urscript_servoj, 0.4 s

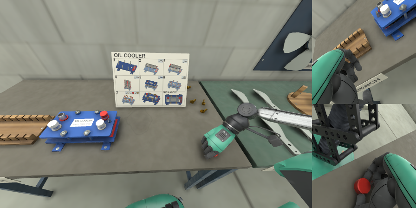R joints 72 103 -90 127 119 -66 -97, 250 -310 846, 0 0 -100, -29 96 0, 18, tips 16 18 106, 18 60 107, 6 43 74, -10 40 66, -21 39 59. L joints -22 38 65 130 76 -96 -15, 300 464 979, 0 0 -100, -99 17 0, 27, tips 16 -18 107, 16 -76 108, 7 -43 74, -10 -40 66, -22 -39 60. Torso joints 241. Base. Head -15 36. Camera 140 -22 1297, 70 -21 -68, -26 -97 3
servoj([1.2529, 1.8018, -1.5686, 2.2224, 2.0809, -1.1527, -1.6996]) # right
rq_move(206) # right
set_thumb([0.016, 0.018, 0.106]) # right
set_index([0.018, 0.060, 0.107]) # right
set_middle([0.006, 0.043, 0.074]) # right
set_ring([-0.010, 0.040, 0.066]) # right
set_little([-0.021, 0.039, 0.059]) # right
servoj([-0.3834, 0.6696, 1.1360, 2.2776, 1.3229, -1.6722, -0.2646]) # left
rq_move(183) # left
set_thumb([0.016, -0.018, 0.107]) # left
set_index([0.016, -0.076, 0.108]) # left
set_middle([0.007, -0.043, 0.074]) # left
set_ring([-0.010, -0.040, 0.066]) # left
set_little([-0.022, -0.039, 0.060]) # left
set_torso([0.241])
set_base([0.000, 0.000, 0.0000])
set_head([-0.2635, 0.6291])

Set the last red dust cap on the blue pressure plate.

servoj([1.2516, 1.8021, -1.5703, 2.2207, 2.0772, -1.1508, -1.7013]) # right
rq_move(254) # right
set_thumb([0.017, 0.028, 0.104]) # right
set_index([0.019, 0.054, 0.104]) # right
set_middle([0.007, 0.043, 0.071]) # right
set_ring([-0.010, 0.040, 0.063]) # right
set_little([-0.020, 0.039, 0.056]) # right
servoj([-0.3831, 0.6701, 1.1363, 2.2782, 1.3231, -1.6726, -0.2638]) # left
rq_move(182) # left
set_ring([-0.010, -0.040, 0.065]) # left
set_base([0.000, 0.000, -0.0005])
